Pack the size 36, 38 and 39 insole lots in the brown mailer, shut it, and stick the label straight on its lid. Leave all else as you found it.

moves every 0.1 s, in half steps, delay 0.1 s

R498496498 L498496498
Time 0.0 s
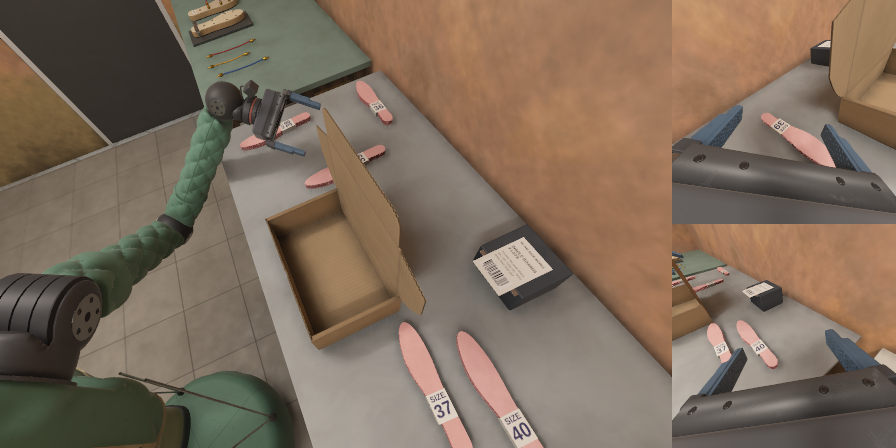C558 R562627209523540589597486481110e465671096 L466634395592532477464542417110e334707379

R498492498 L498492498
R498480498e504486506 L498480498e502482502
R498464498e502468506 L498464498e502466500
R496450498e502456504 L496450498e502452502
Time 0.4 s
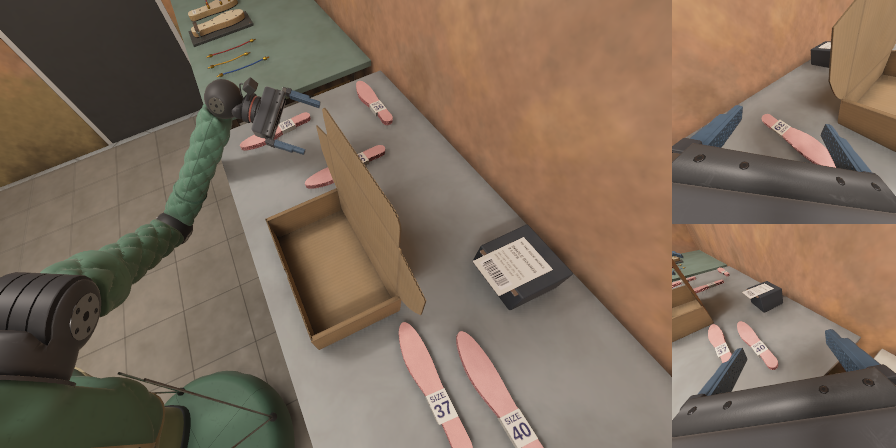C558 R563624209523540589597486481110e465670096 L466631395592533476464541416110e334706380

R496442498e506452506 L496440498e505448508
R498448498e506456506 L498446498e505452508
R500454498e504458506 L500454498e504456504
R498458498e504460506 L498458498e502458502
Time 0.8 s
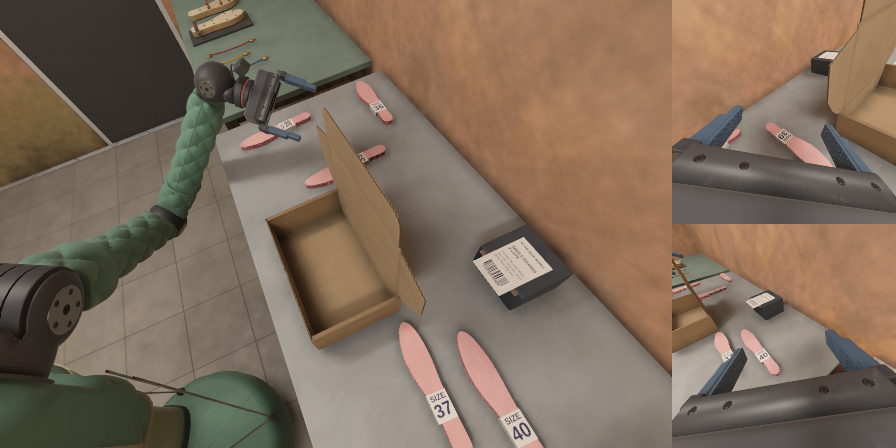C558 R562614209523540589597486481110e466660096 L466621395592533476464542417110e335696381

R498452498e504458506 L498452498e504454502
R496454498e504460506 L496454498e502456502
R498456498e504460506 L498456500e502456502
R498462498e502464506 L498462500e500460498
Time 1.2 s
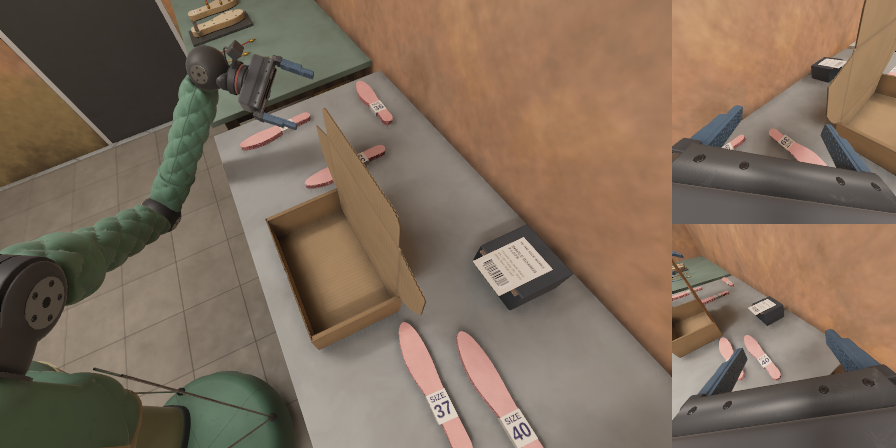C558 R562604209523540589597486481110e466649096 L466611395592533476464541417110e334685380

R498472498e500470506 L498472498e500468494
Le500486496
hold
hold
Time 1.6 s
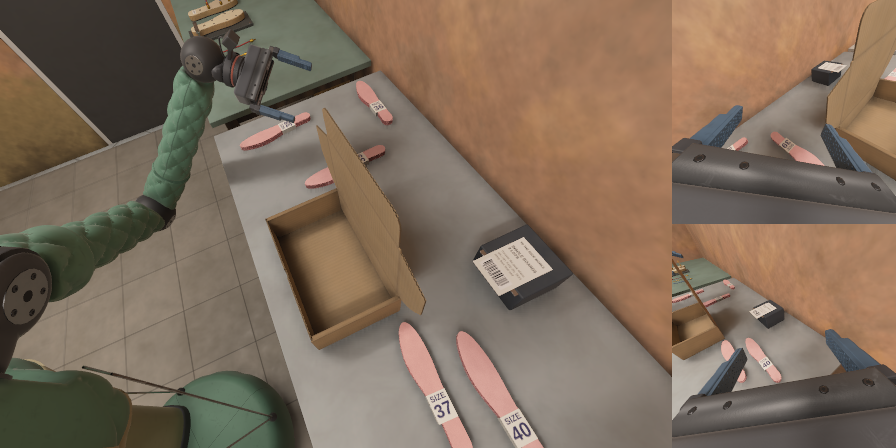C558 R562601209523540589597486481110e465645095 L466608395592533476464541417110e334681379

hold
hold
B498501502
B488506511
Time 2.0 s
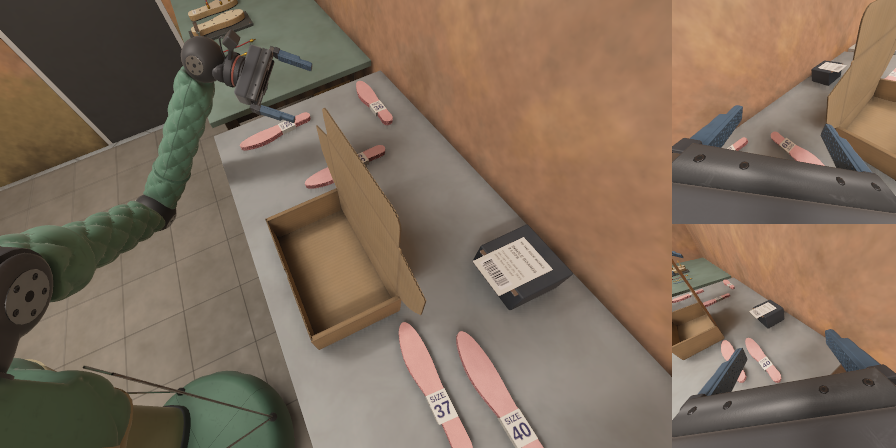C558 R563601209523540589597486481110e465646095 L466608395592533476464541416110e334681379

B474513524
B461520536
B455523543
B452524545
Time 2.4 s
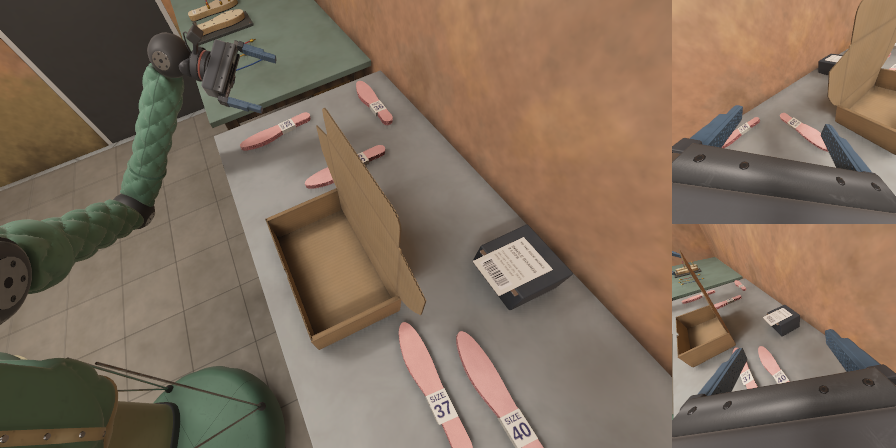C558 R550600231516540590598486489110e463645108 L440608410593533484470542414110e314682383

B457521541
L507494492 B468516531
B483509517
hold
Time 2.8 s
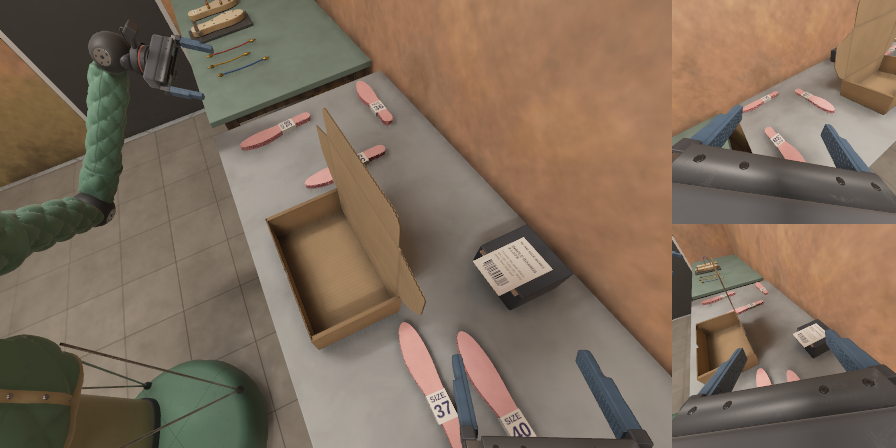C558 R531600262506540591599486499110e457646132 L402608427594532493480541411110e276681388

hold
hold
hold
hold
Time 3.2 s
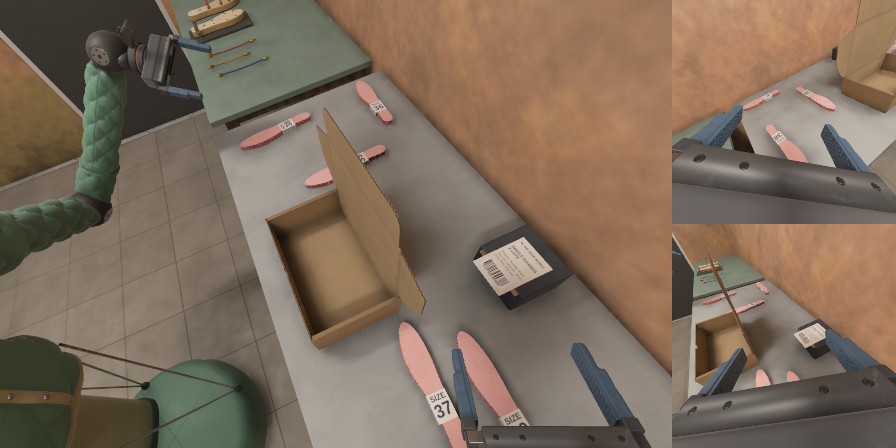C558 R533601262506540592599487500110e457646133 L403608427594533494480542411110e276681388

hold
hold
hold
hold
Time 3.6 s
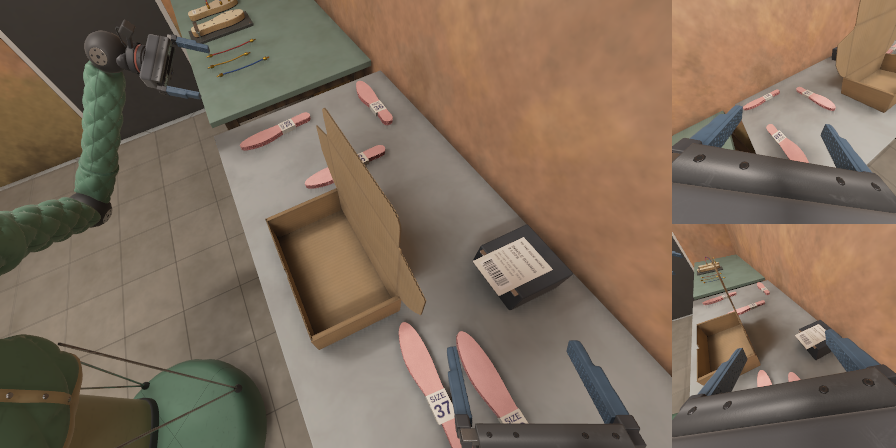C558 R532601262506540592599486499110e457646132 L403608427594533494480541411110e276681387

hold
hold
R500496498500500498500
R504496500500502494500
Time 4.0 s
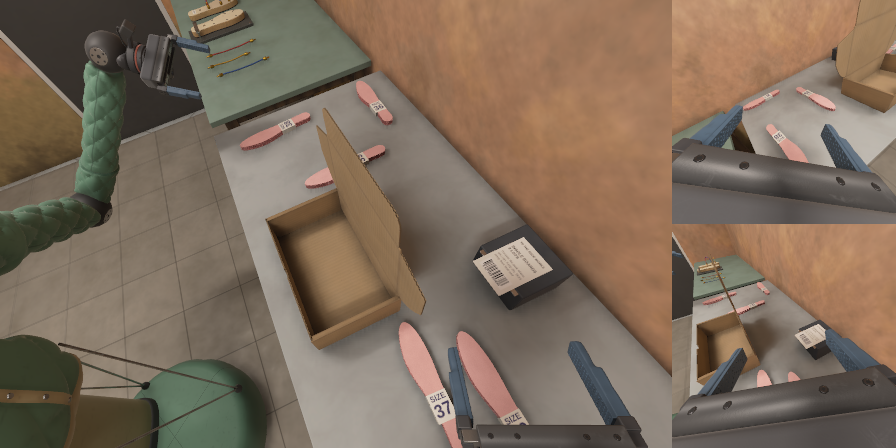C558 R532601262506540592599486499110e457646132 L403608427594533494480541411110e276681387

R508496503499502488500
R512494503498504480500
R516490505496504474500e506488500
R520488506497506468500e506484498
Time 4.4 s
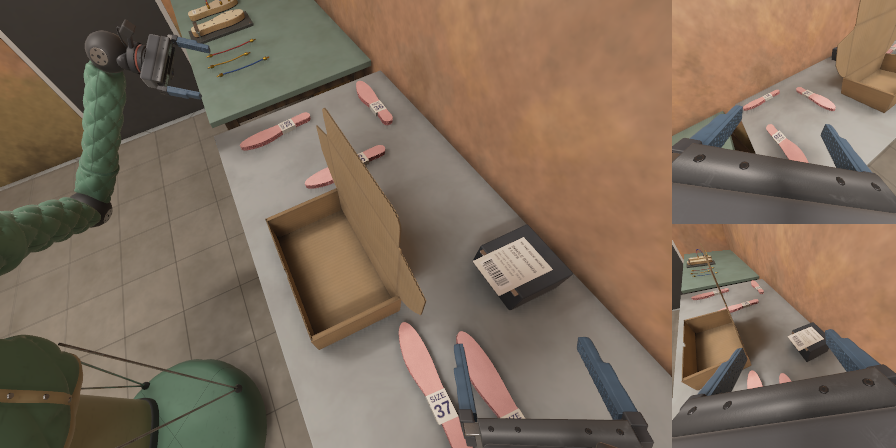C558 R534600263512540591597476498110e457645133 L403608427594533494480541411110e276681387

R524486506495506461500e506484498
R525484508493506455500e506486500
R527478510492506449500e508484501
R527470510492506443500e508482499
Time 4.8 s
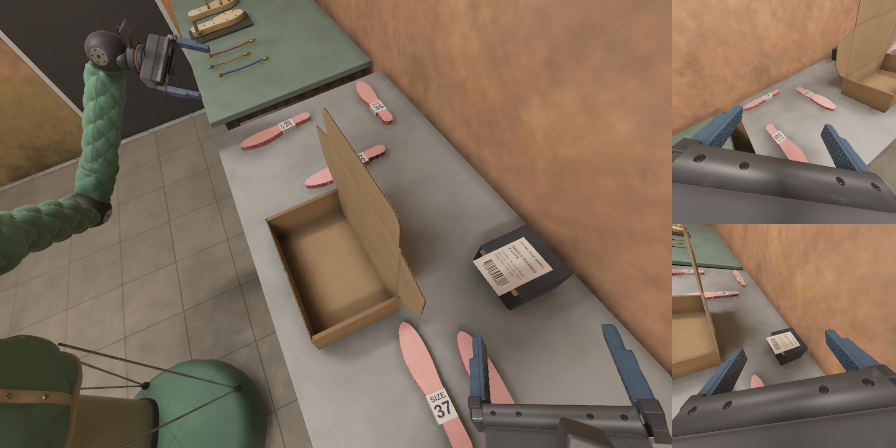C558 R540598265527538588586449496110e458642131 L403608427594533494480541411110e276681387

R525464510489506435500e508480497
R523458510488506429500e508478497
R519452510486504425500e506478496
R511444511482502420500e506478496
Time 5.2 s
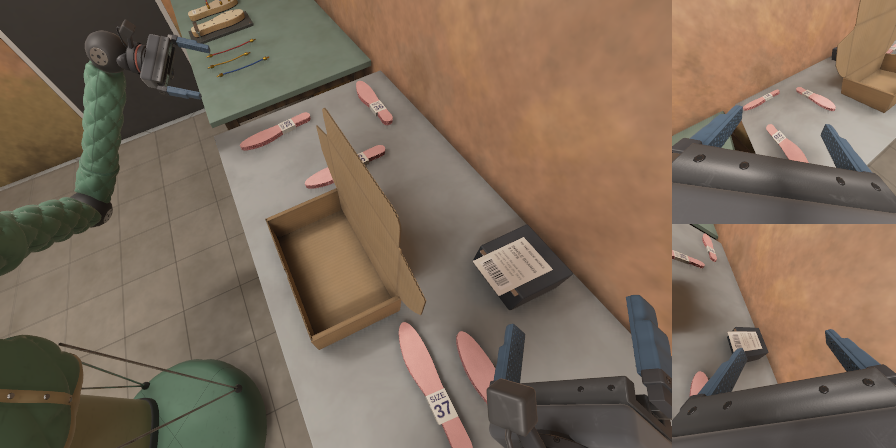C558 R545590268546527584552415499110e460637129 L403608427594533494480541411110e276681387

R503440514481502414500e506476494
R493438515479502410500e507474492
R478432518475500406500e507470492
R464430521474500402500e507468491
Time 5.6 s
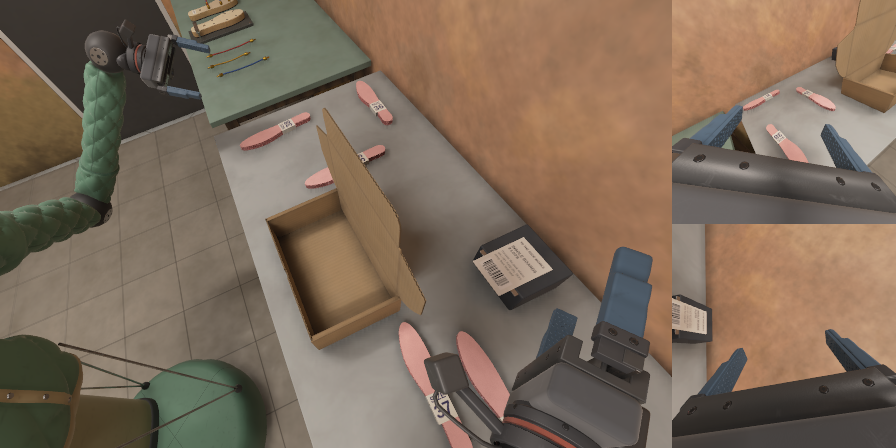C558 R545576272558502581482403516110e461630126 L403608427594533494480541411110e276681387

R450434526474498400500e507468492
R433442531470496395500e507468492
R419448532470494391500e505466490
R405460533471492389500e505466490
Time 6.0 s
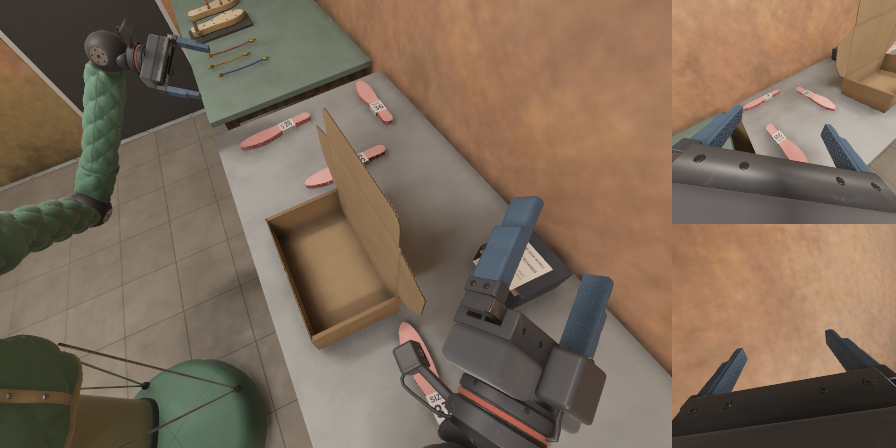C558 R534566278551481584427438530110e462625124 L403608427594533494480541411110e276681387

R395472534471492389500e505464490
R387484533471490385500
R386492527471488383500
R388504519475486382500
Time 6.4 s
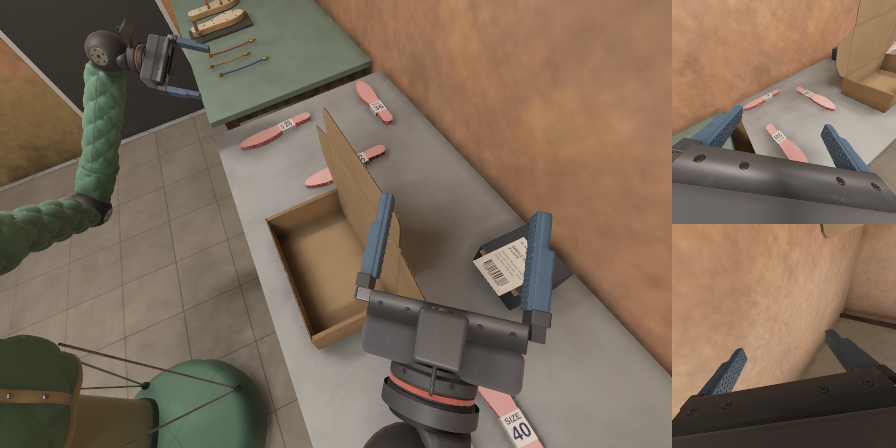C558 R510561286518468593408529528110e462615120 L403608427594533494480541411110e276681387

R397514514477486380500
R407524507478484378500
R422530498479480380500
R439536487481478384500
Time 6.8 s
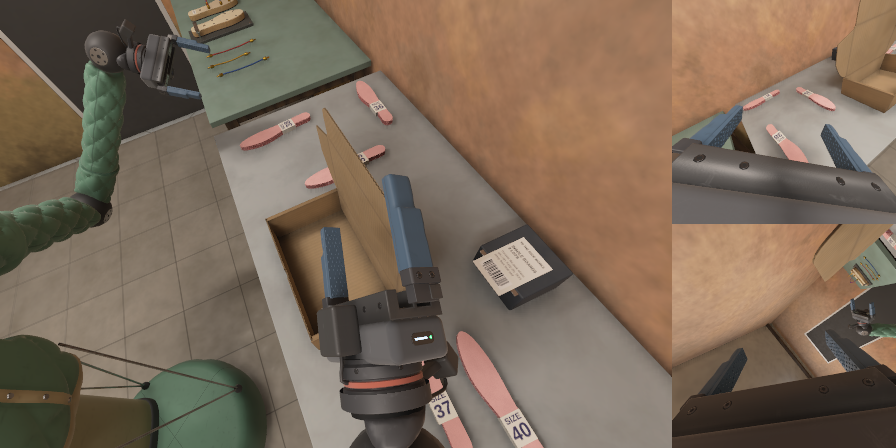C558 R492565288488480597453588512110e462609118 L403608427594533494480541411110e276681387

R453544480481476386500e506460502
R470552474480474392500e504456498
R482556469480472400500
R495558463479472408500
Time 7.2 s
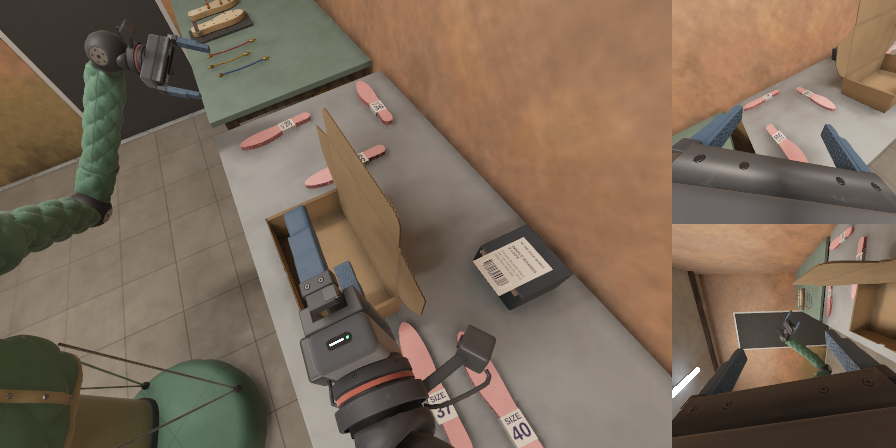C558 R483576284467513593531595498110e463600117 L403608427594533494480541411110e276681387

R507556456477470414500
R518554451476470422500
R524548448475470430500
R530544446473470436500e504478504
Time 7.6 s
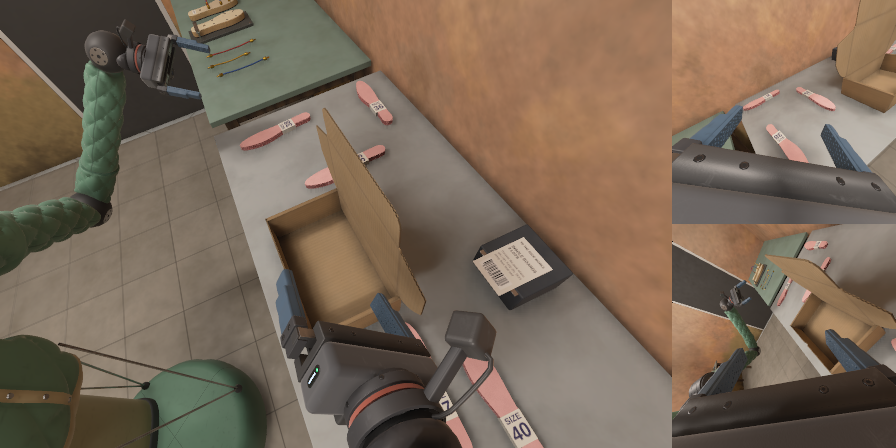C558 R487590274467552579584554500110e462591115 L403608427594533494480541411110e276681387

R532536446474472444500
R534530447476474452500
R534524447475476456500
R532516450477480462500e502480504
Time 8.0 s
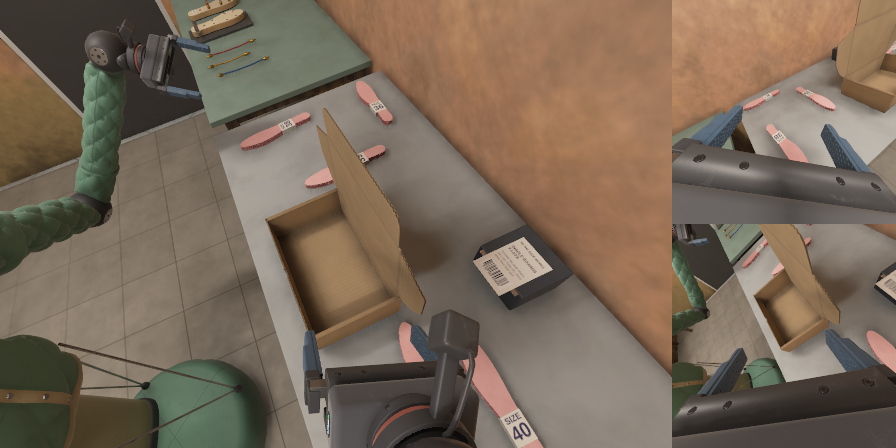C558 R493596264476573564597524509110e462588115 L403608427594533494480541411110e276681387

R528512456478484468500e502490504
R525508460482486475500e502492504
R521506466485488481500e505494510
R516500473487490487500
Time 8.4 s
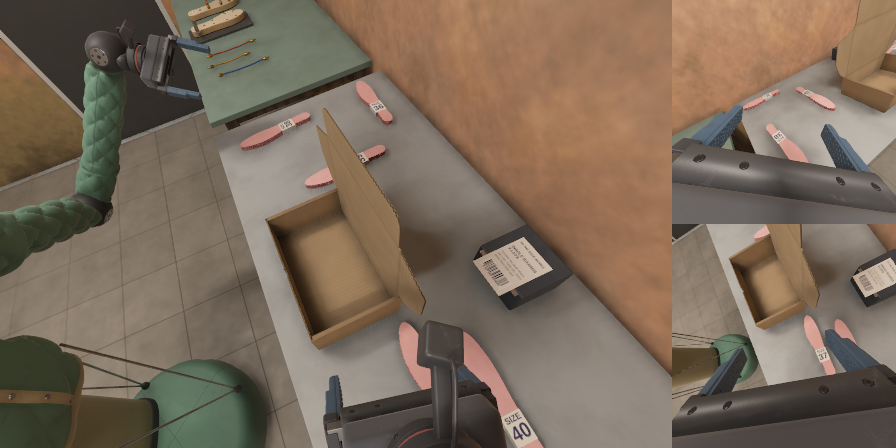C558 R500599255487586550598503520110e462584114 L403608427594533494480541411110e276681387

R507502483491494491500
R503500490
R500498496
hold
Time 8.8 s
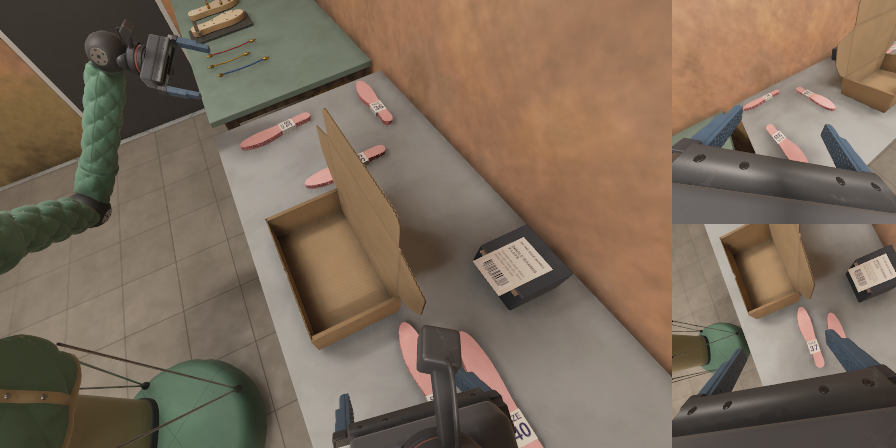C558 R501600253489588546597500523110e462582114 L403608427594533494480541411110e276681387

hold
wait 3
R496494496
hold
R496494496
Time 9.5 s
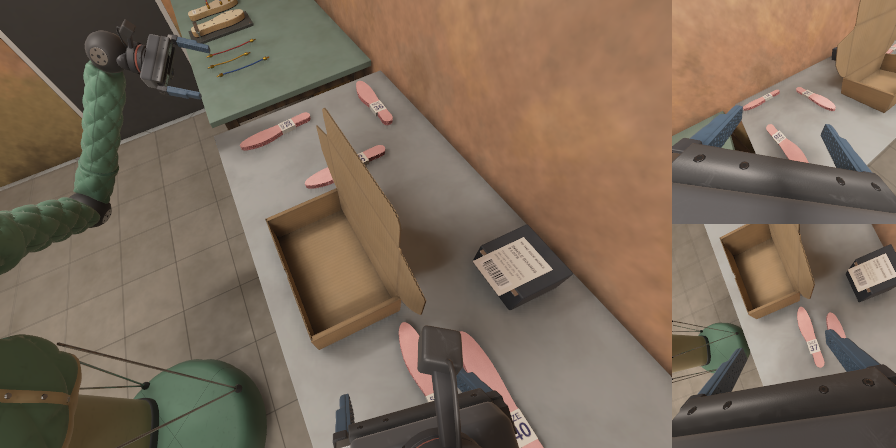C558 R501599252489588546597501523110e462582114 L403608427594533494480541411110e276681387

hold
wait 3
L500496498
L506496498502500500500
L510494497504500500500
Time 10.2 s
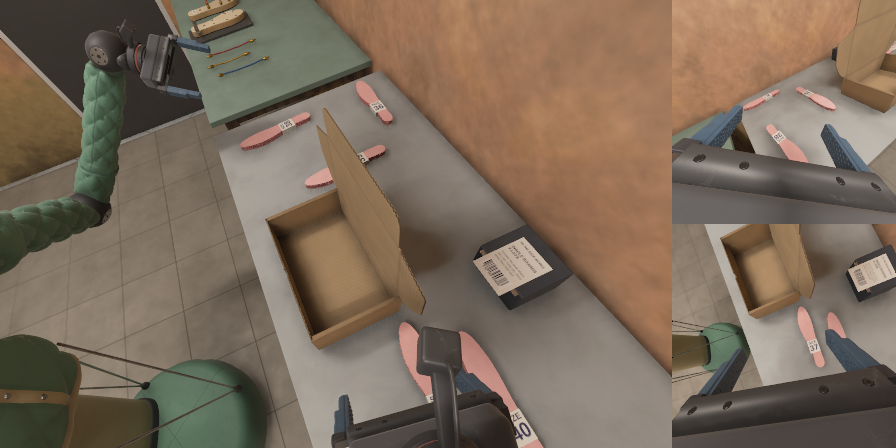C558 R501599252489588546597501523110e461582114 L403608427594533494480542411110e276681387

L514492497506500500500
L518492497506500498500
L524492498506500498500
L530492498508500501500
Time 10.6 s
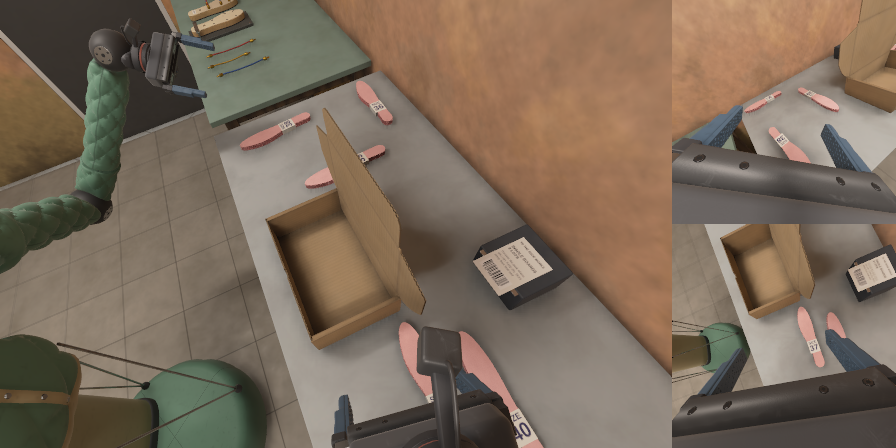C558 R501599252489588546597501523110e461582114 L407607427594533495480545413110e277679389

L532490499510500501500
L536490497512500499500
L540490497514500499500
L546490496516500501500
